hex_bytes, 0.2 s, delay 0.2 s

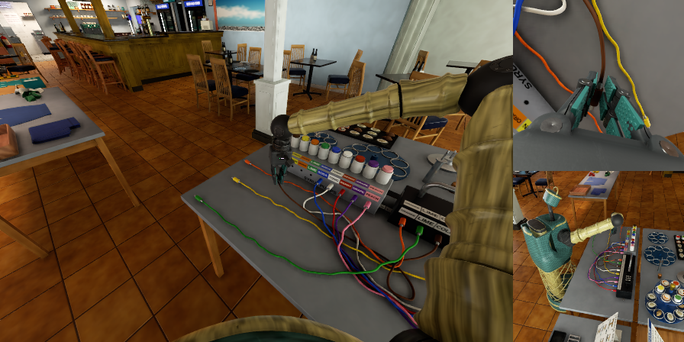R 92 518 607, 0 100 -1, -99 0 -11, 16. Base. Camera 1426, 0 62 78, 100 0 0

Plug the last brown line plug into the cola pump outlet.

71180B7FB8028119C3FFF800800800
